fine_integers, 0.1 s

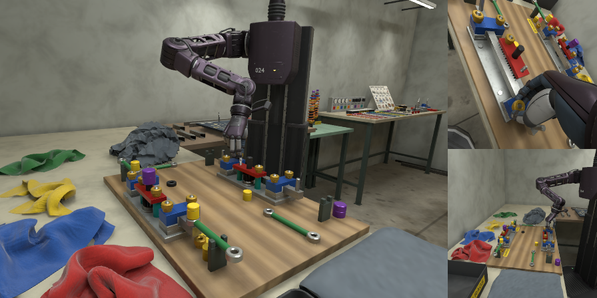R 392 3 90, -21 2 -98, 98 -1 -21, 15, tips 12 24 104, 19 52 105, 5 52 105, -8 35 47, -18 35 43. Base. Camera 1180 297 319, -89 -39 -25, -41 91 3
39191,293,8974,-21157,-20927,2003,1524,1222,2403,10423,1935,5161,10500,468,5213,10539,-807,3529,4729,-1819,3486,4302,0,0,0

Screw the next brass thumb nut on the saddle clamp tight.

39186,173,9053,-22011,-20054,2030,59,1375,3678,10035,1887,4664,10341,453,4512,10264,-813,3542,4707,-1782,3450,4332,3,21,0
